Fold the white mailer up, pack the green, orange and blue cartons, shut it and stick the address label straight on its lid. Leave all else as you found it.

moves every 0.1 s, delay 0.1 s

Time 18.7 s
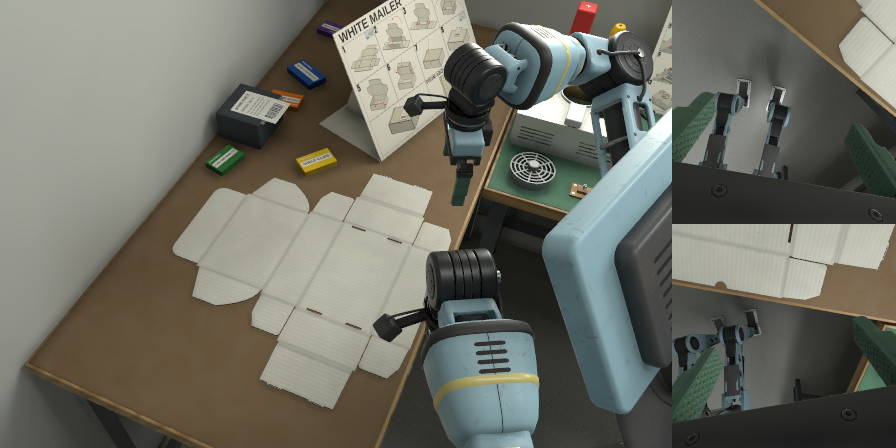C550 R549701447500600501499499600110e617666480 L535709359500600500500500600110e548667284

hold
R500498500 L500498500
R500494500e501493499 L500494500e497502501
R501488500e503486499 L501488500e496500502
R501483500e503479498 L500483500e498494502
R500478500500500501500e503476497 L500478500500500501500e500489503
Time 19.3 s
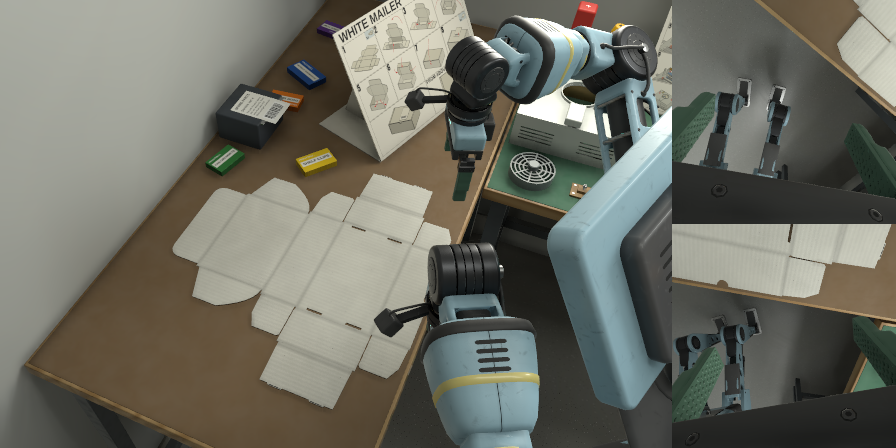C550 R549696447500600501499499600110e618660479 L535704359500600500500500600110e547666285

R500473500e503474496 L501473500e501486503
R501474500e503474496 L501474500e502484503
R500477500e502475497 L500477500e502484502
R500480500e502477498 L500479500e502484502
R500480500e502477499 L500480500e502483501
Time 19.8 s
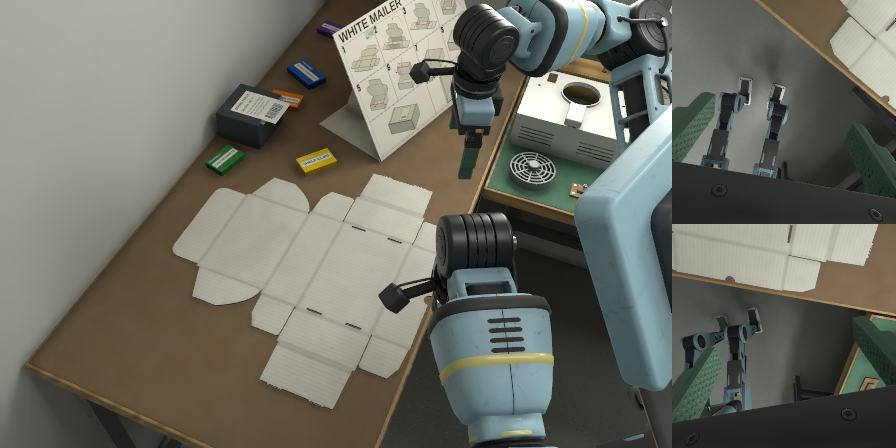C550 R550684447499600501499499600110e619649477 L535692359499600500500500600110e548659286

R501479500e503476499 L500480500e503481501
R501477500e503474498 L500478500500500501500e504480501
R500477500500500501500e503474497 L500477500e505479501
R500479500e503475498 L501479500e505480501
R501480500e503474498 L501479500e505480501
